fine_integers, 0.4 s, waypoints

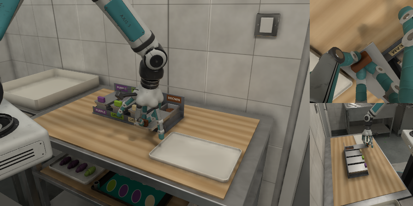R 513 -41 86, 4 25 -97, 97 21 9, 10, tips 0 -15 146, 89 -29 145, 7 10 146, -7 9 145, -90 -30 145. Base. Camera -31 -641 492, 65 65 -39, 70 -71 -2
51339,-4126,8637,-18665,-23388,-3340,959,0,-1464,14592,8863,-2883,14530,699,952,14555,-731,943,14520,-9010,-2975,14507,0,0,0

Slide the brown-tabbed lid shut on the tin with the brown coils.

58451,-2552,8664,-18723,-23419,-3465,0,0,486,13377,8869,-2894,14522,80,-719,13412,-41,-519,13538,-8998,-2980,14515,22,11,6
